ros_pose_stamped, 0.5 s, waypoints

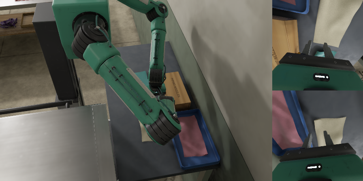R 379 -268 915, 0 0 -100, -100 -8 0, 43. L 362 -83 915, 1 1 -100, -100 -7 -1, 43. Base. Camera 167 -1048 2126, 6 66 -75, 100 -10 0
right_pose: {position: {x: 0.3793, y: -0.2680, z: 0.9155}, orientation: {x: -0.736, y: 0.677, z: 0.000, w: 0.001}}
right_gripper: {position: 0.0428}
left_pose: {position: {x: 0.3624, y: -0.0825, z: 0.9155}, orientation: {x: -0.730, y: 0.683, z: 0.000, w: 0.005}}
left_gripper: {position: 0.0429}
base: {forward: 0.0000, left: 0.0000, turn_left: 0.000}

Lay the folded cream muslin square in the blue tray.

right_pose: {position: {x: 0.3808, y: -0.2679, z: 0.9035}, orientation: {x: -0.736, y: 0.677, z: -0.003, w: 0.002}}
right_gripper: {position: 0.0318}
left_pose: {position: {x: 0.3692, y: -0.0816, z: 0.9025}, orientation: {x: -0.730, y: 0.684, z: -0.003, w: 0.007}}
base: {forward: -0.0001, left: -0.0003, turn_left: -0.001}
